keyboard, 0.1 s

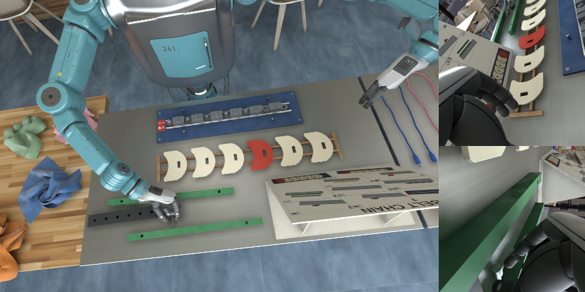R -231 713 35, 10 71 -69, 99 0 15, 10, tips 15 29 124, 15 64 125, 7 44 74. L 412 582 382, 0 100 0, 75 0 67, 56, tips 15 -11 124, 21 -82 126, 4 -83 125. Base. Camera 736, -9 93 37, 100 10 0

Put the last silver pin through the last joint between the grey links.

R> f3 z2
